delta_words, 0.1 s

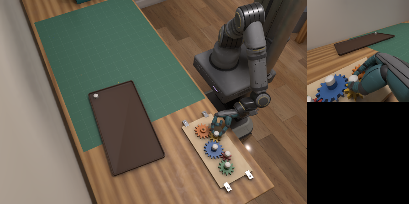R 246 961 494, -35 58 -73, -91 -1 42, 8, tips 13 25 104, 13 53 105, 5 38 52. Base. Camera 1010, -1 83 56, 100 1 0

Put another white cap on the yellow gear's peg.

R down 2 close 8t501507499i501492498m500500500 B500500500
